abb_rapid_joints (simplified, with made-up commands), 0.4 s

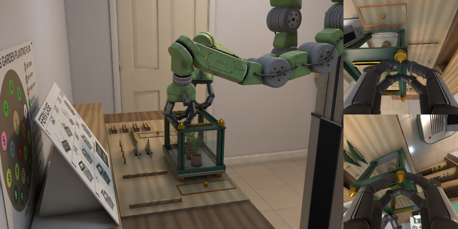R joints -13 -9 72 58 139 142 -14, 522 -38 219, 12 27 -95, -92 38 0, 17, tips 17 -16 146, 18 17 146, -18 5 142, -18 -5 142. L joints 2 43 22 46 77 -145 -122, 657 137 218, -3 -31 -95, 100 -8 0, 2, tips 18 8 143, 18 -10 144, -18 -5 142, -18 5 142. Torso joints 840. Base. Camera 941 1195 550, -23 -93 -27, -97 24 -1
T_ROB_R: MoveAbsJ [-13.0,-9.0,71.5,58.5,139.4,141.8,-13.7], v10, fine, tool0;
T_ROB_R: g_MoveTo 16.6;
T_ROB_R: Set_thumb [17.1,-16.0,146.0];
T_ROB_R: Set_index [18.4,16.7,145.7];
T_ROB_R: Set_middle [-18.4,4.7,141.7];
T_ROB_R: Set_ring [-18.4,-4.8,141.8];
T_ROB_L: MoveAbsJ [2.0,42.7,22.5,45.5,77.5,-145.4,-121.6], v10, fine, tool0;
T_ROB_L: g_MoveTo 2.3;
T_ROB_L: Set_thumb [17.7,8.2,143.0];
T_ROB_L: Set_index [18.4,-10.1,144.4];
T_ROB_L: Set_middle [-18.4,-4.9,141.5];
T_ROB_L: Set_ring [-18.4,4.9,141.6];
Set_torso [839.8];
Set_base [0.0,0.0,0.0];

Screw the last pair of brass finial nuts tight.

T_ROB_R: MoveAbsJ [-13.1,-9.0,71.8,58.3,138.9,142.0,-13.8], v10, fine, tool0;
T_ROB_R: g_MoveTo 1.7;
T_ROB_R: Set_thumb [18.4,14.3,129.0];
T_ROB_R: Set_index [17.4,-25.3,118.7];
T_ROB_R: Set_middle [-18.4,-23.7,122.2];
T_ROB_R: Set_ring [-18.4,23.6,122.3];
T_ROB_L: MoveAbsJ [2.6,43.1,22.2,45.5,76.9,-145.8,-122.2], v30, fine, tool0;
T_ROB_L: g_MoveTo 5.7;
T_ROB_L: Set_thumb [17.6,9.5,143.3];
T_ROB_L: Set_index [18.4,-11.5,144.6];
T_ROB_L: Set_middle [-18.4,-6.1,141.8];
T_ROB_L: Set_ring [-18.4,6.2,141.9];
